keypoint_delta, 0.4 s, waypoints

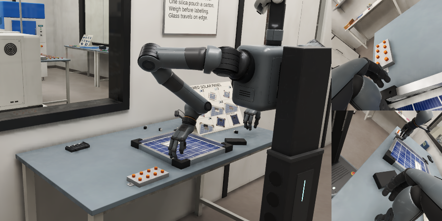R 509 545 1890, 0 100 0, -77 0 -64, 39, tips 17 19 124, 26 75 125, 6 74 125, -13 40 66. L 76 565 1479, 0 100 0, 52 0 85, 55, tips 16 -11 124, 27 -83 125, 6 -82 124, -13 -40 66. Base. Camera 620, 1 24 97, 100 -4 0

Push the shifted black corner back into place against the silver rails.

R500500500503500502496500497t500500500i500500500m500500500r500500500 L490521502503500504498500496t500500500i500500500m500500500r500500500 B500500500
